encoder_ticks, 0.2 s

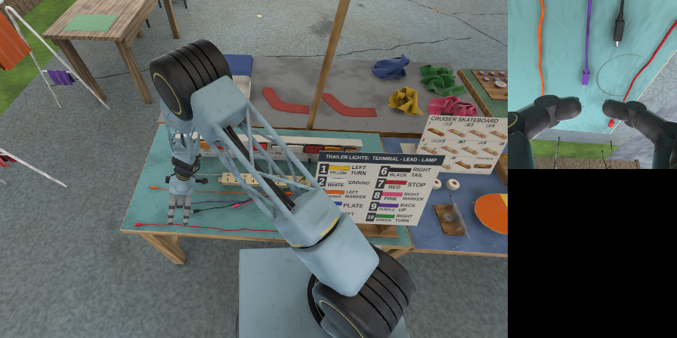R joints -42 59 1 103 66 19 153, 504 522 940, -8 33 -94, -99 -11 4, 23, tips 0 -25 158, 30 122 159, 0 22 160, -30 122 160. Torso joints 770. Base. Head -2 57. Camera 11 202 1909, 55 -2 -83, -3 -100 0
1568,2725,2055,3217,2800,2259,3788,23,0,-25,158,30,122,159,0,22,160,-30,122,160,770,0,0,2048,2030,2692

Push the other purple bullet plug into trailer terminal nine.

1579,2748,2066,3202,2807,2249,3772,24,0,-25,158,30,126,156,0,22,160,-30,126,156,770,0,0,2048,2029,2692
